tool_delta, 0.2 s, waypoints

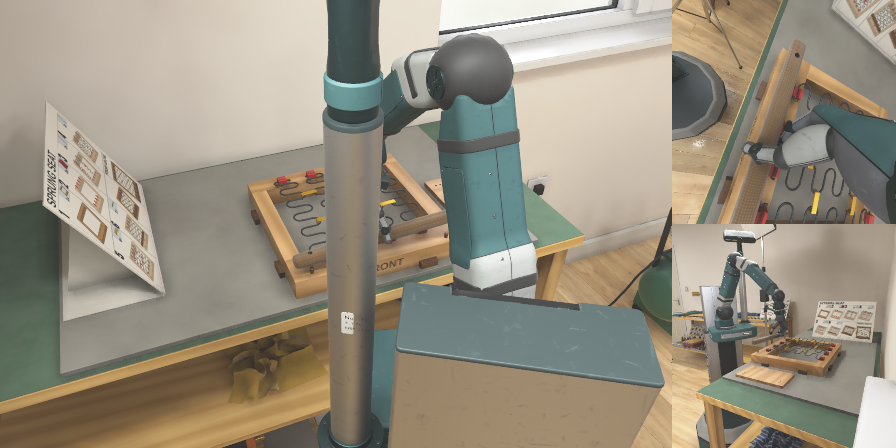R 77 728 933, 57 82 5, -82 57 8, 0, tips 58 25 119, 20 39 114, 5 40 64. Base. Camera 830, -1 61 79, 100 1 0

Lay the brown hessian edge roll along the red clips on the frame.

R501498497501507509500t494507501i500499499m500500500 B500500500
